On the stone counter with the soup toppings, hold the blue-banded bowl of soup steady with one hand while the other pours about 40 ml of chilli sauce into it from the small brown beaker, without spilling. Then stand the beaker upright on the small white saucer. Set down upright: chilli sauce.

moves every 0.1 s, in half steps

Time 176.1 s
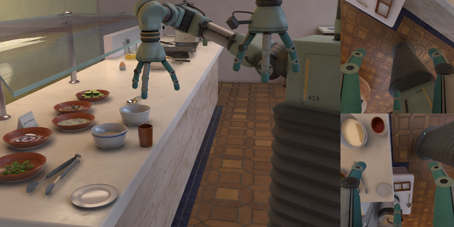C517 R482572554500600500573500432142t500418647i571541647m429541647e510521618 L555544483500600500427500568142t500582647i571459647m429459647e613501445

R504496501 L504498499
R504500501 L504502501
R504512501e497514495 L504512501e495516503
R504528499e497530495 L504528501e497532503
R504546499e497548495 L504546501e497550501
R504560499e497558497 L504562499e496562499
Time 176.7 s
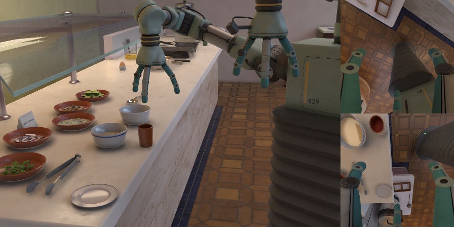C517 R482576554500600500573500432142t500418647i571541647m429541647e510525618 L555548484500600500427500568142t500582647i571459647m429459647e613505445

R504562501e497560497 L504564499e494564498
R504560501e497558497 L504560499e496562499
R504554501e499556497 L504556501e496560501
R504552501e499556496 L504554501e497558503
R504554501e499558496 L504556501e497560503
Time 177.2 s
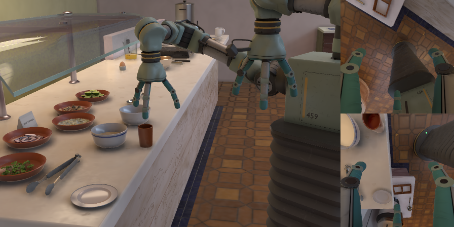C517 R482589554500600500573500432142t500418647i571541647m429541647e510537619 L555561483500600500427500568142t500582647i571459647m429459647e612517444

R504556501e497558495 L504556499e497562503
R504554499e497558495 L504556499e497560503
R503554499e497556495 L504556499e497560501
R503552499e497556495 L504554501e497558501
R504546501e499552496 L504546501e497554503
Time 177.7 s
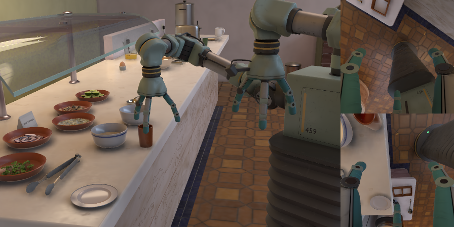C517 R482600554500600500573500432142t500418647i571541647m429541647e510549618 L555573483500600500427500568142t500582647i571459647m429459647e612528444

R504532501e501540496 L504534501e498544508
R504516501
hold
hold
hold
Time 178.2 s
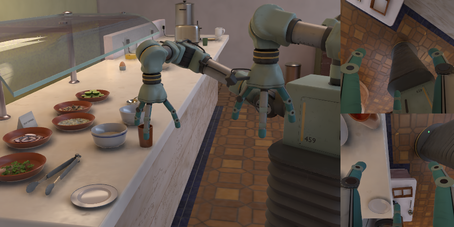C517 R482604554500600500573500432142t500418647i571541647m429541647e510554618 L555577484500600500427500568142t500582647i571459647m429459647e613533445

hold
R496498507 L490506505503500503500t500493500i494503500m506503500
R488496517500498500500 L475514513506498508500t500488500i489506500m511506500
R473492531499494502500 L451526522512496516500t500489500i490506500m510506500
R461488544501490503500 L431536531515494524500t500491500i491506500m509506500
R451488554501486503500 L419544535522492530500t500494500i491506500m510506500
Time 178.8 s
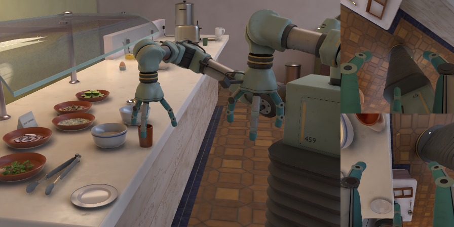C517 R478604558499600500575500433142t500418647i571541647m429541647e511555620 L549581486493600505426492567121t500569647i559466647m441466647e609538444

R448486559501484503500 L417546536524492535500t500495500i490506500m510506500
R444488562503482505500 L419546535528492538500t500495500i490505500m510505500
R444488562503482505500 L422544534529492541500t500493500i490505500m510505500
R444490562503480505500e504504508 L426542533531490541500t500492500i490505500m509505500
R444492562503480505500 L428540534531490541500t500492500i496502500m504502500
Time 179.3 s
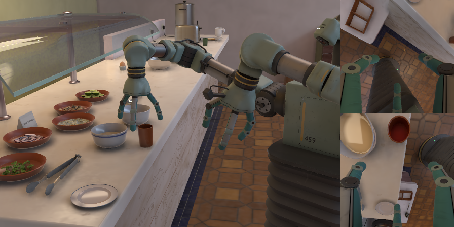C517 R467602569497600501582503443142t500418647i571541647m429541647e513555623 L531590494468593521428462558091t500559647i544474647m456474647e602555439

R445496560503480505500 L428540534531490541500t500492500i496502500m504502500
R445496560503480505500 L428540534529492541500t500491500
R444498562503478505500 L428540534529492541500t500500499i495503499m505503499
R444498562503478505500 L428542534529492541500t500489498i481511496m519511496e477622499
R444500562503480505500 L426544535529490541500t500497500i497502500m503502500e477630505
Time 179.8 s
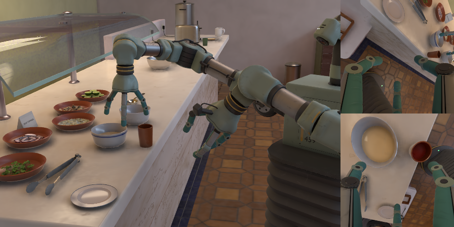C517 R456602580495600501589505454142t500418647i571541647m429541647e514555624 L517597500446577534438436545078t500550647i539477646m461477646e598576435

R444504562503482505500 L423546536529490541500i505498501m495498501e475634519
R444506562503482505500 L418546539529490541500
R444510562501484504500 L414548540528492538500
R450516559501486503500 L413550542524492535500
R454518552501490503500 L416548540520494529500i501499500m499499500
